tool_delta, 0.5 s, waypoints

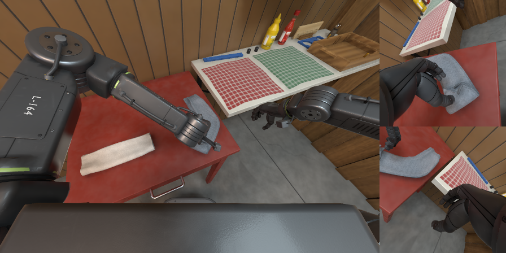R 274 443 300, 4 100 -8, -42 9 90, 39, tips 12 14 104, 18 65 105, 3 66 106, -10 66 102, -24 68 92. L 50 478 257, -3 100 -3, -42 -4 -91, 43, tips 12 -11 104, 18 -67 105, 4 -67 105, -11 -68 102, -23 -69 92. Base. Head 0 57. Camera 1347, 0 84 54, 100 0 0

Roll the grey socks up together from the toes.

R500500500500500500501t500500500i500500500m500500500r500500500l500500500 L501537527535501500499t500499500i500501500m500501500r500501500l500501500 B500500500 E500500
